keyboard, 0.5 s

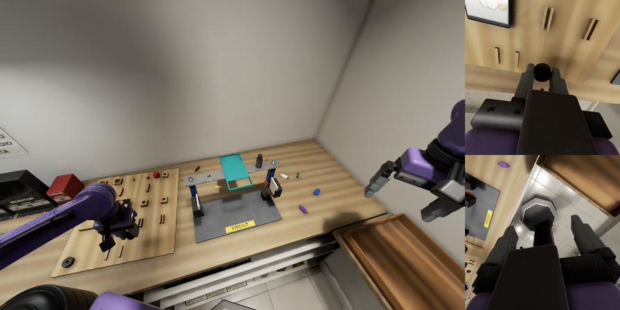R 363 327 197, 0 100 0, 84 0 -55, 94. L -353 590 234, 0 100 0, 98 0 21, 29. Base. Camera 684, 0 69 73, 100 0 0

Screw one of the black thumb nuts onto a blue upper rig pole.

L> d70 r79 w48 q4 x29
